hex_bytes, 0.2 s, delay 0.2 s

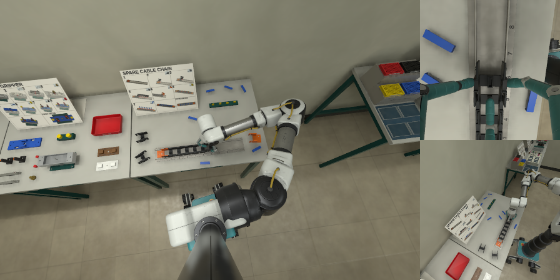R -14 1044 364, 1 100 -1, -36 -1 -93, 44, tips 0 -35 199, 29 19 200, -14 8 196. Base. Camera 1096, 0 93 36, 100 0 0

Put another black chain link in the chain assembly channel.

7F8804856800800800D5B800800800800800800800800800800800800
